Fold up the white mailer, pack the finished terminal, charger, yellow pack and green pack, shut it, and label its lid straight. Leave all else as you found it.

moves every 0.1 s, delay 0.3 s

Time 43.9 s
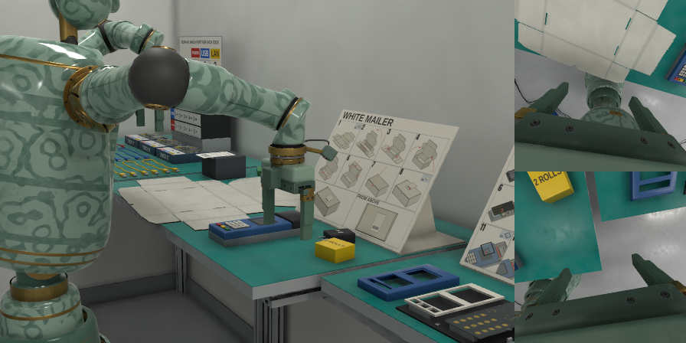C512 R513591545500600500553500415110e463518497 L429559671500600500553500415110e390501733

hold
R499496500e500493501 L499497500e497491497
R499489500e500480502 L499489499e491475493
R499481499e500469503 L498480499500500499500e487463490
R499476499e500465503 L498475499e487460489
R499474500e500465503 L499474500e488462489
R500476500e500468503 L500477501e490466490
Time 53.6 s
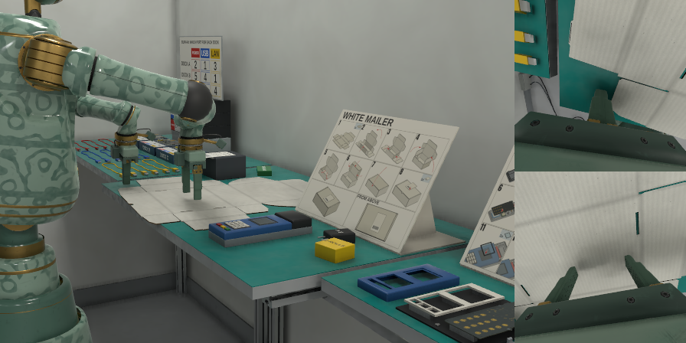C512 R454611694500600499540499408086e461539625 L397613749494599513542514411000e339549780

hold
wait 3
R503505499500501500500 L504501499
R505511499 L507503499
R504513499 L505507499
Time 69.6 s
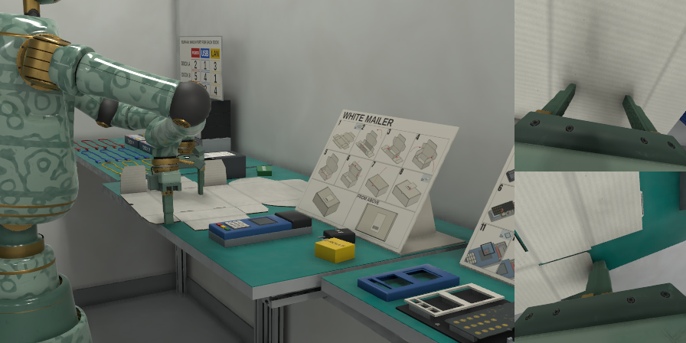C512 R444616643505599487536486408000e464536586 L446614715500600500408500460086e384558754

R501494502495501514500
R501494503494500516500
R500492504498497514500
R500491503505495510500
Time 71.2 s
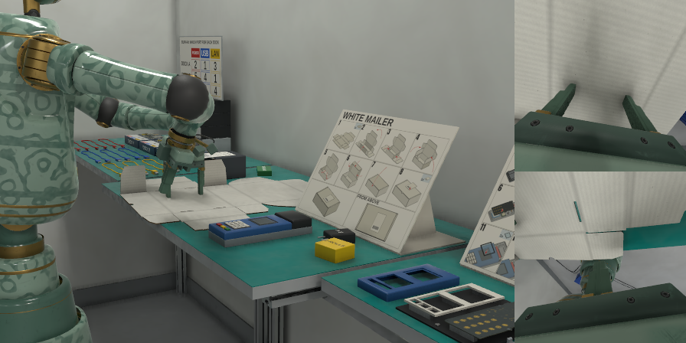C512 R438598658466594508545524414000e464532583 L446614715500600500408500460086e384558754

R489518529
R491522522
R494522516
R497520511
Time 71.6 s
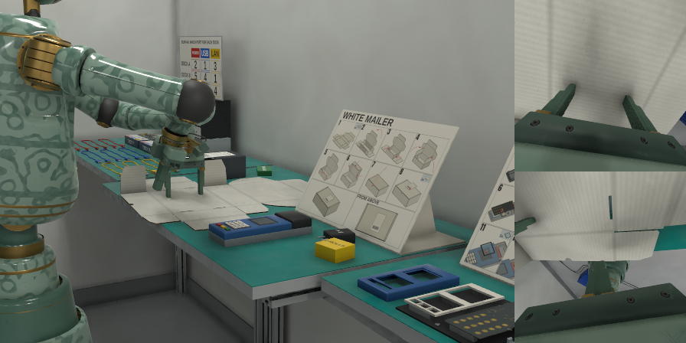C512 R432602672466594508545524414000e465537598 L446614715500600500408500460086e384558754

R499515506
R499510503
R500505502
hold
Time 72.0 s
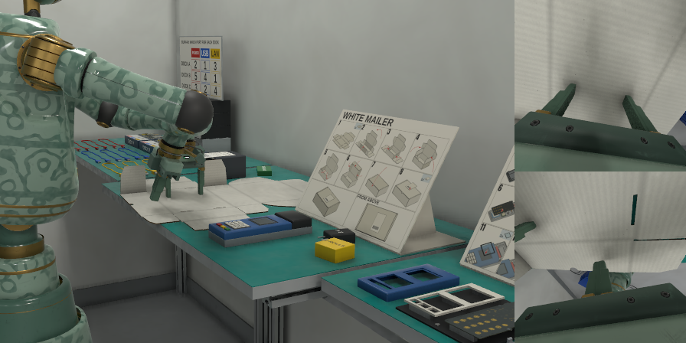C512 R430610677466594508545524414000e464542604 L446614715500600500408500460086e384558754

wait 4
R501501501
hold
hold
hold
R503487497500500499500
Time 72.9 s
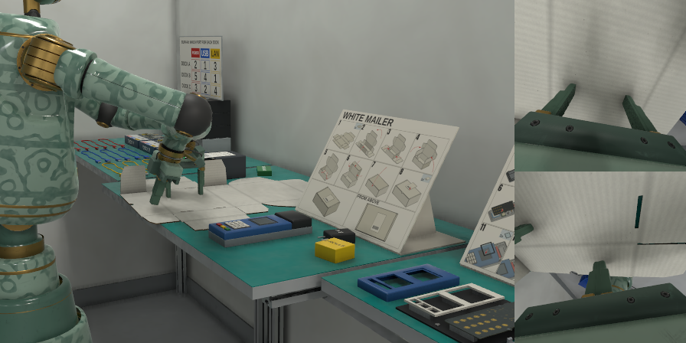C512 R430612678466594508545524414000e463544605 L446614715500600500408500460086e384558754

R505475491499501497500
R511480476495502493500
R518491461492503488500
R521497453491504486500
R521498452491505486500
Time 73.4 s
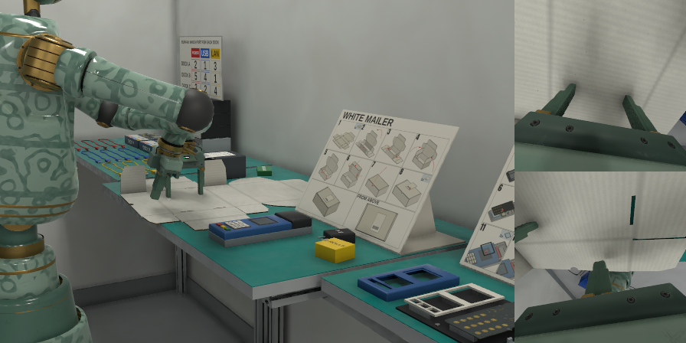C512 R431606676468595508545522413000e465540603 L446614715500600500408500460086e384558754

R521498452490505485500
R521501454490504486500
R517511464492503489500
R511521476495502493500
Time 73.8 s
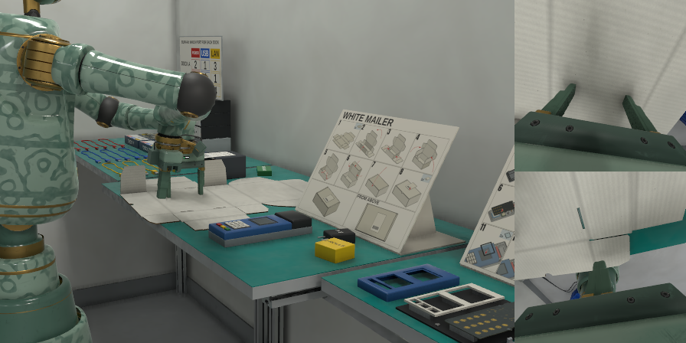C512 R439603657488599498542504409000e466531592 L446614715500600500408500460086e384558754

R505526488497501496500
R502525497
R501520501
R501515501
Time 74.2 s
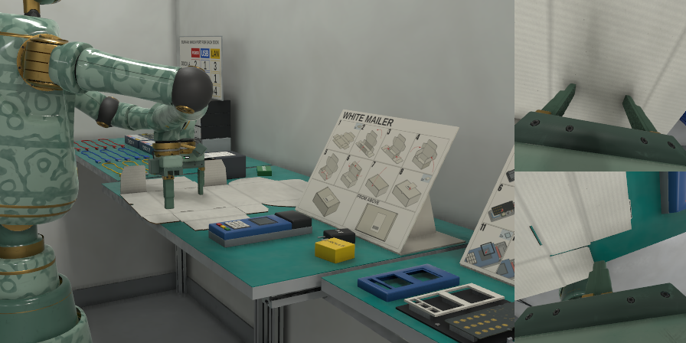C512 R445607642504599488536487408000e465529584 L446614715500600500408500460086e384558754

R500509500
hold
hold
R499503503
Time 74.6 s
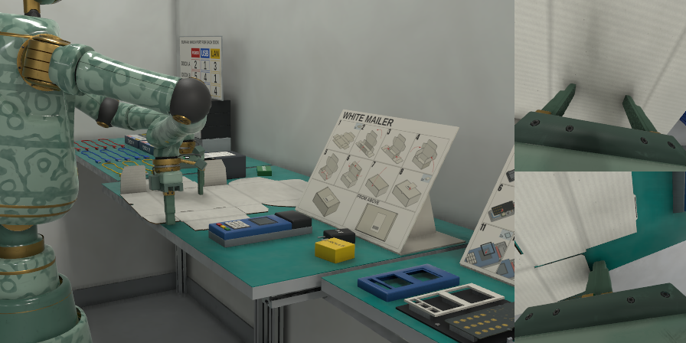C512 R446616641505599486536485408000e464534585 L446614715500600500408500460086e384558754

R498502505
R497502508
R497502509
R498500507
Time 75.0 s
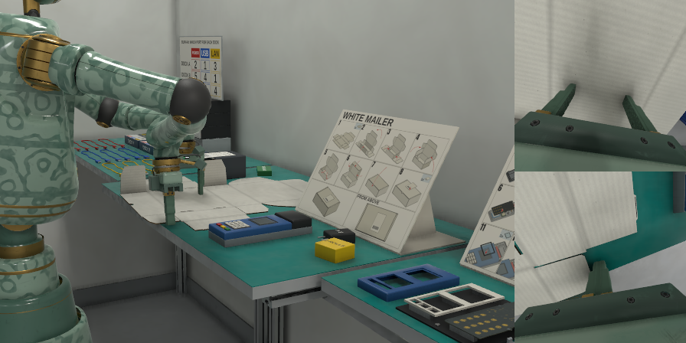C512 R446616641506599486536485408000e464534585 L446614715500600500408500460086e384558754

R500498504501500502500
R501495502498501507500
R501494502496502512500
R501494503494500515500
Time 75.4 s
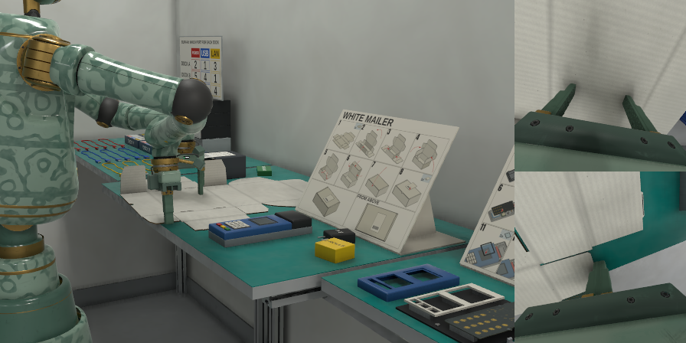C512 R445616643505599486536485408000e465535588 L446614715500600500408500460086e384558754

R501493504495498516500
R501491505502496512500
R500490505510495508500
R499489506515495507500
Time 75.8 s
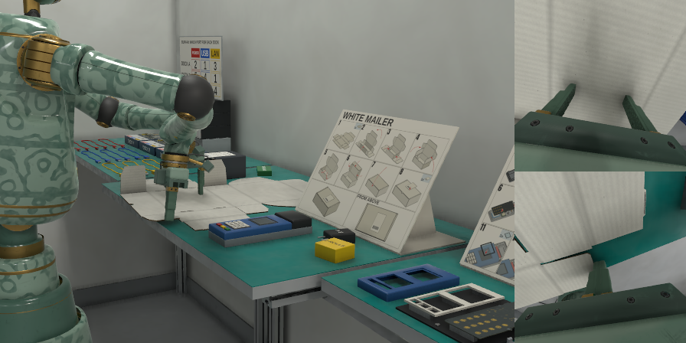C512 R445613643487597478539485409000e466533590 L446614715500600500408500460086e384558754

R499488507517497508500
R497486509517499509500
R496483512516500508500
R495482516510500505500
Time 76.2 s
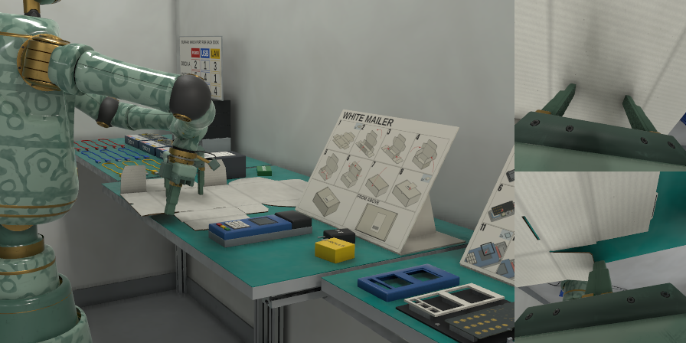C512 R444608645474596494546507411000e463532580 L446614715500600500408500460086e384558754

R493483519
R491485524
R489487528
R487492532
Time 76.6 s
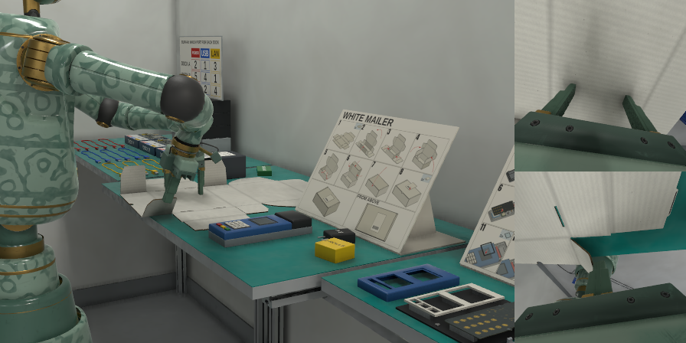C512 R442601650466594508545523414000e462531576 L446614715500600500408500460086e384558754

R486499536
R486508535
R487516531501500500500e499517531
R490521525
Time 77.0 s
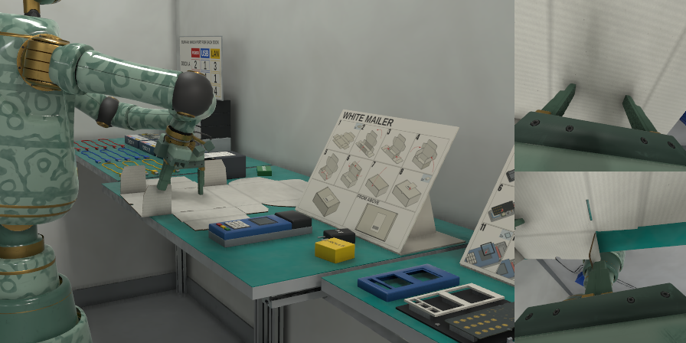C512 R437597662466594508545523414000e465531586 L446614715500600500408500460086e384558754

R493523520
R495521513
R498517508
R499512504
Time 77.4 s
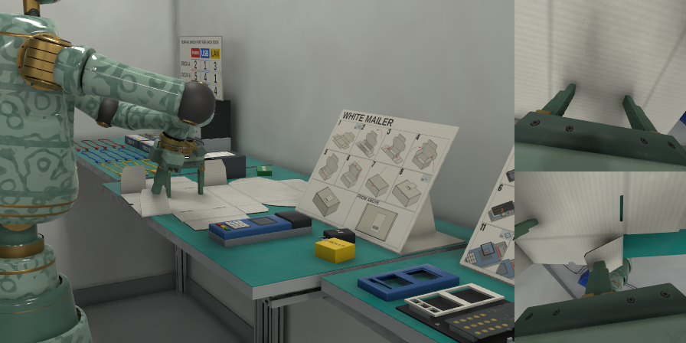C512 R431605674466594508545523414000e465537600 L446614715500600500408500460086e384558754

R500508502
hold
hold
hold
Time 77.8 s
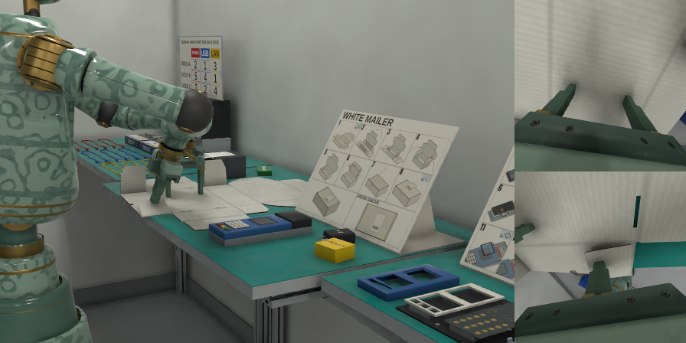C512 R430611678467594508545524414000e464542605 L446614715500600500408500460086e384558754

R492487488496502498500
R482475474491504496500
R478477462488504495500
R480484457488504495500
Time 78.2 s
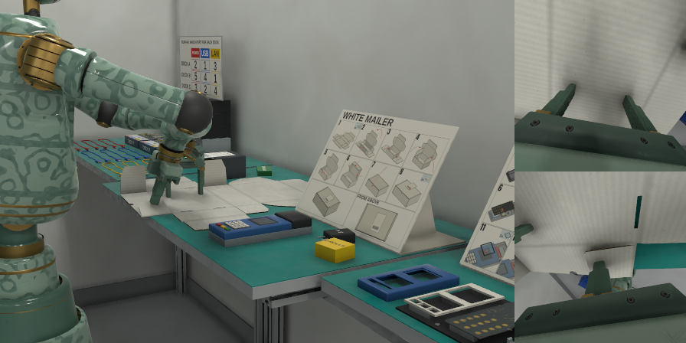C512 R430611677467594508544523413000e464542605 L446614715500600500408500460086e384558754

R491494466490503496500
R504503479492501498500
R508504492495500499500
R508501500
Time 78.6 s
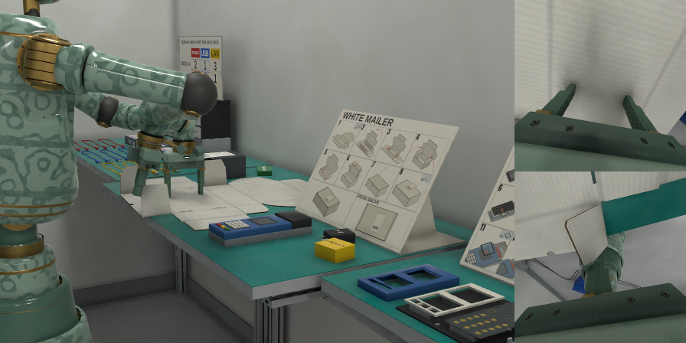C512 R421602661475597495540506409000e466532602 L446614715500600500408500460086e384558754

R510495504
R513489505
R518484508
R523482510
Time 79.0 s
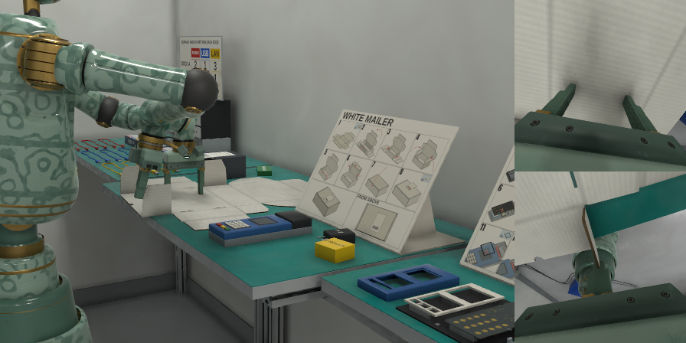C512 R424603658476597490540500408000e467530601 L446614715500600500408500460086e384558754

R530483513
R535488515500500499500
R537494516
R537499516e500502508
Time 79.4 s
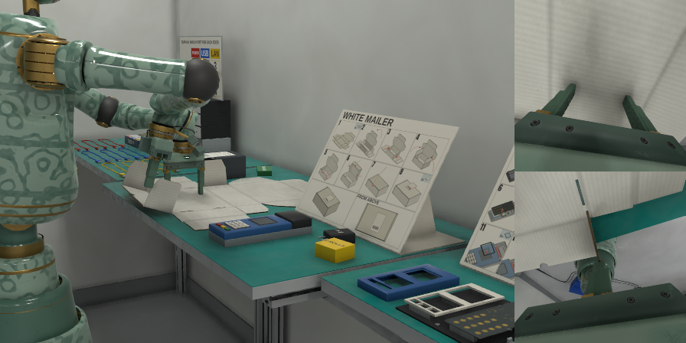C512 R431595661475596490540500408000e468525601 L446614715500600500408500460086e384558754

R533505514
R528510512
R522510509
R515509506
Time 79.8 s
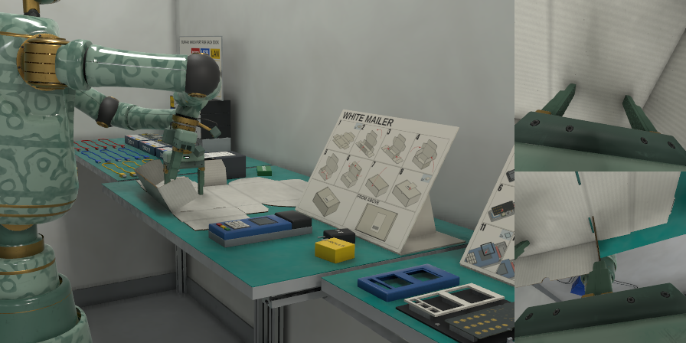C512 R445592668475596489540500408000e468522604 L446614715500600500408500460086e384558754

R508506503
hold
hold
R512493502501500494500
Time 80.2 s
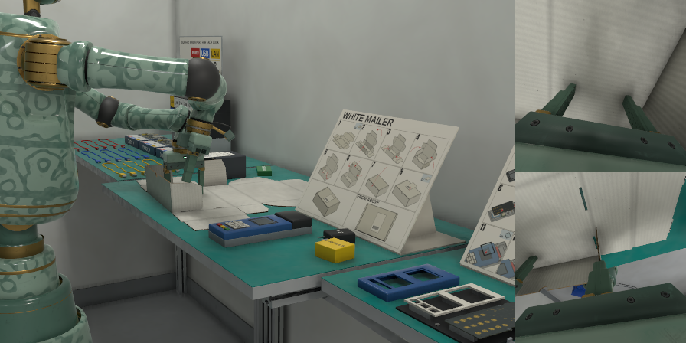C512 R453595671476596490540500408000e468525607 L446614715500600500408500460086e384558754

R525487504503499489500
R539495499502499490500
R550508493499499492500
R555515490498498492500
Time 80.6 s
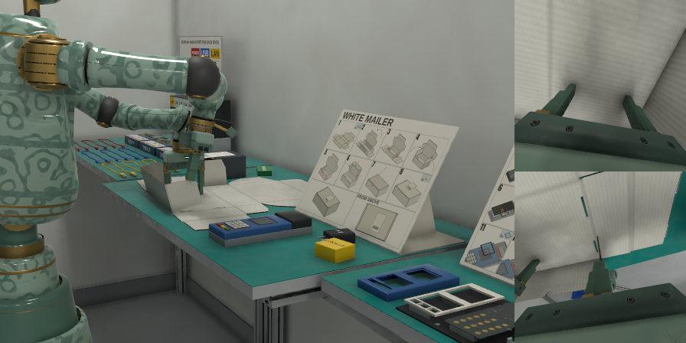C512 R456593672482598491540499408000e468524607 L446614715500600500408500460086e384558754

R556516489498498492500
R555516489498498492500
R553517490498498492500
R542522493499499493500
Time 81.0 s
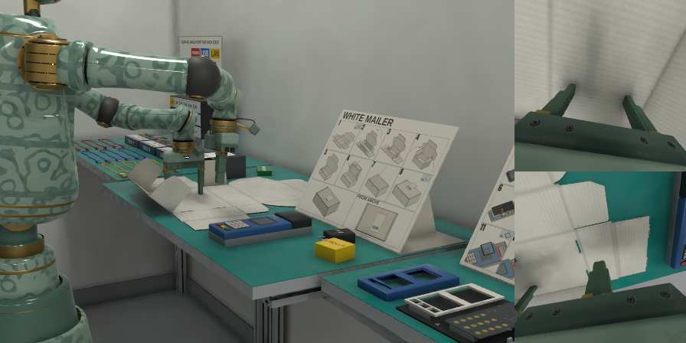C512 R478596669494599490542493409000e468524605 L446614715500600500408500460086e384558754

R530528495499499495500
R516530498
R505529501
R500524501
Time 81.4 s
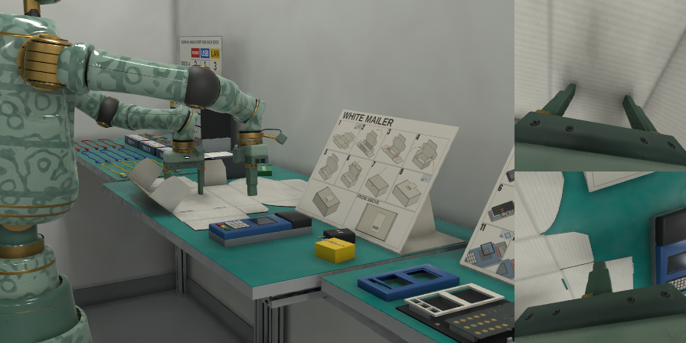C512 R497604664504599487542487410000e467529608 L446614715500600500408500460086e384558754

R500518501
R501510501
hold
hold
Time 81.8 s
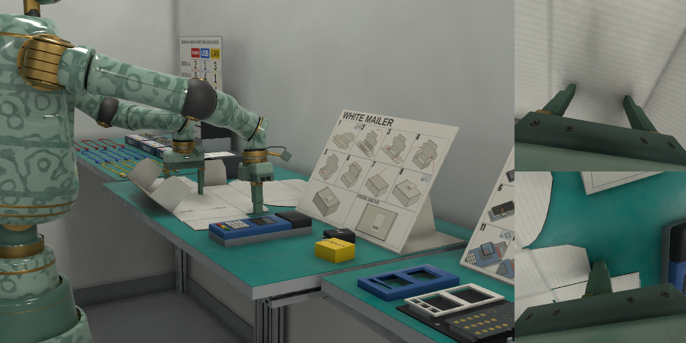C512 R500615664506599487543486411000e465536612 L446614715500600500408500460086e384558754

R499503503
R498501505500501500500
R497501508
R497501509
R498499506
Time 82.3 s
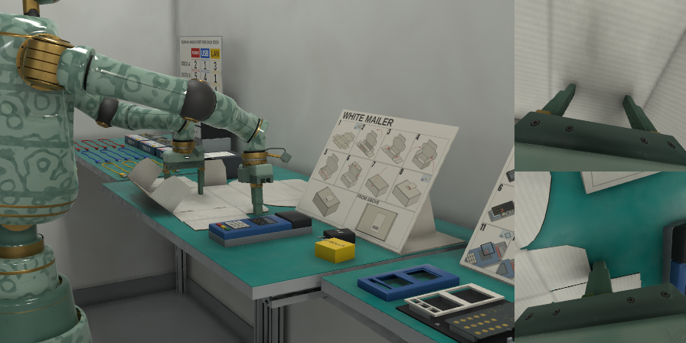C512 R500616664506599487543485411000e465537612 L446614715500600500408500460086e384558754

R499497504501500499500
R499494503504499494500
R499494503506498489500
R499494504507499486500
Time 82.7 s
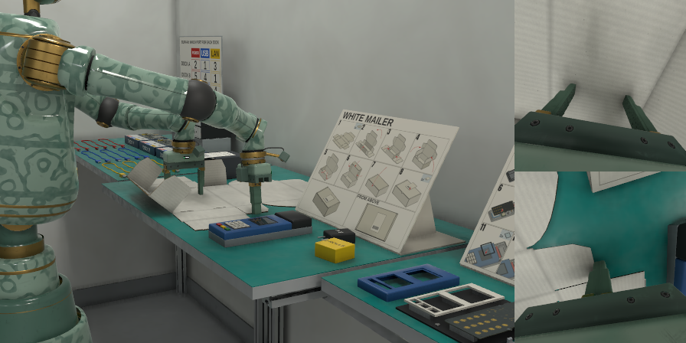C512 R499615666506599486542485410000e465536613 L446614715500600500408500460086e384558754

R498493505509501486500
R497491505511504494500
R496491505513505502500
R496490506515504506500
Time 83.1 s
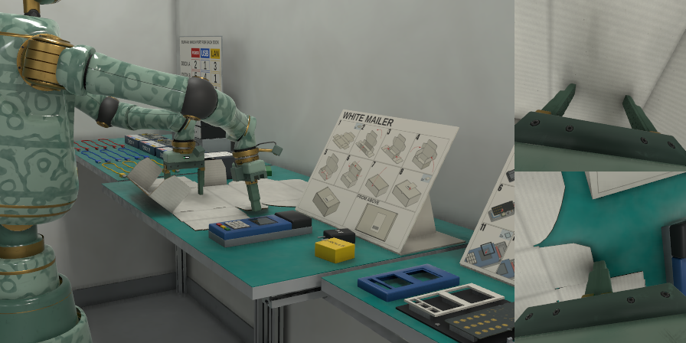C512 R499613666522597493540484410000e466535607 L446614715500600500408500460086e384558754

R496489507517503507500
R495487509518502508500
R494486511517500507500
R493484515511499504500
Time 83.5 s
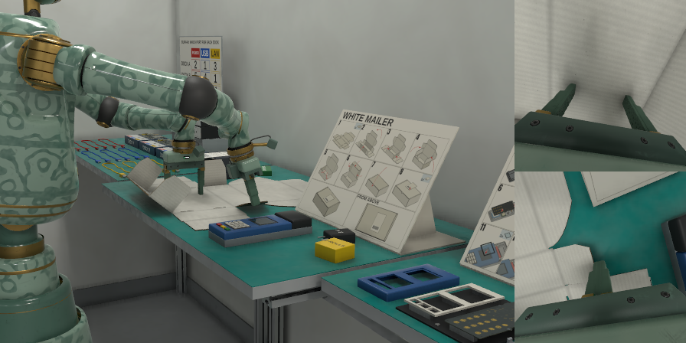C512 R499609668525596509534500406000e466534597 L446614715500600500408500460086e384558754

R491484518
R490485524e505491516
R489488528
R487493532
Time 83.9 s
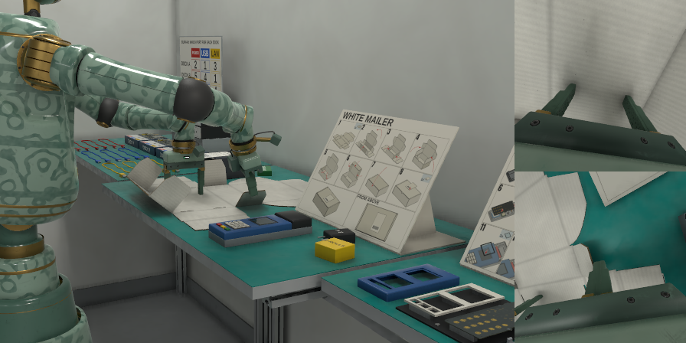C512 R497603672517594530532523408000e465534589 L446614715500600500408500460086e384558754

R486500535
R486509535
R487516532
R489521526
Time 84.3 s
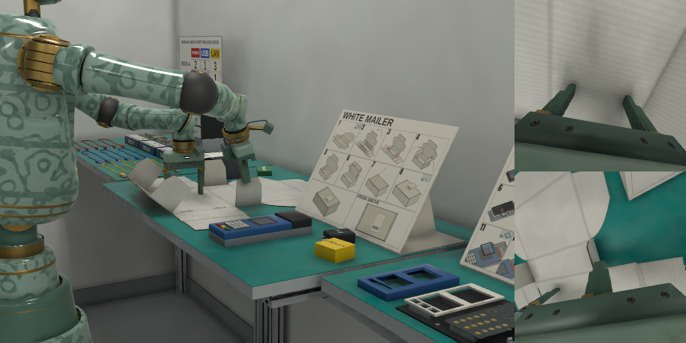C512 R491597683517594530532524408000e467531598 L446614715500600500408500460086e384558754

R492523520
R495521513
R498517508
R499512504
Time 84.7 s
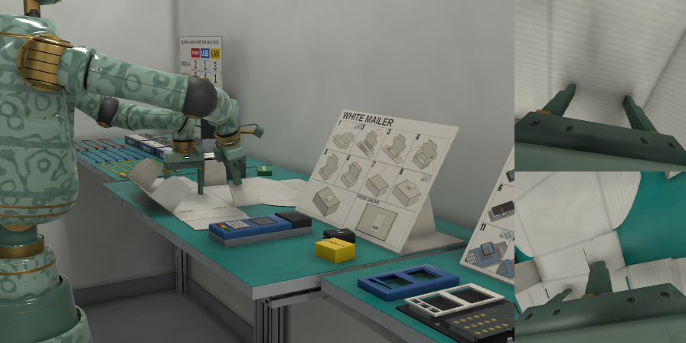C512 R486603697517594530532524408000e465535611 L446614715500600500408500460086e384558754

R500508502
R501504501
hold
hold
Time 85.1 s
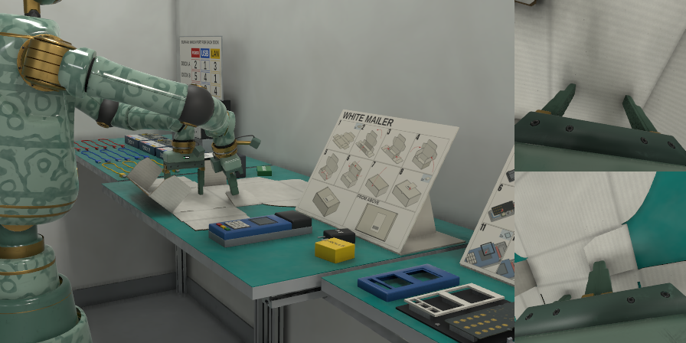C512 R484610701517594530532524408000e463540616 L446614715500600500408500460086e384558754

R519488499496499496500
R538476497493498492500
R549476493491497490500
R551484488490496489500e501484513
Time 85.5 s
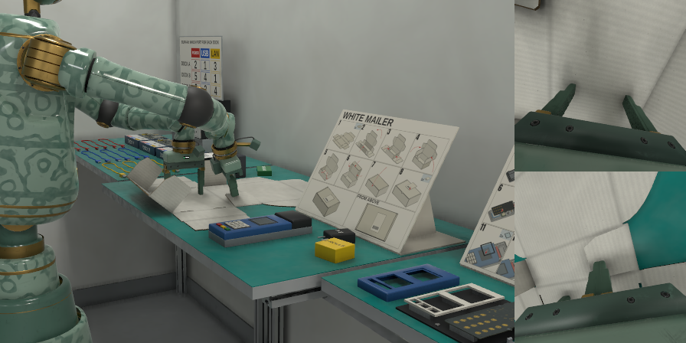C512 R484611701517594530532524408000e463540616 L446614715500600500408500460086e384558754

R536494485491498492500
R516502486493499495500
R502505490
R496502494
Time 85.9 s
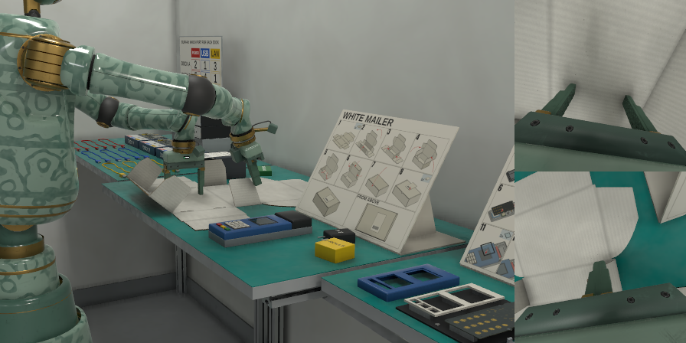C512 R503602698529594520539507408000e464533621 L446614715500600500408500460086e384558754

R491496496
R488489495
R483484493
R478483491
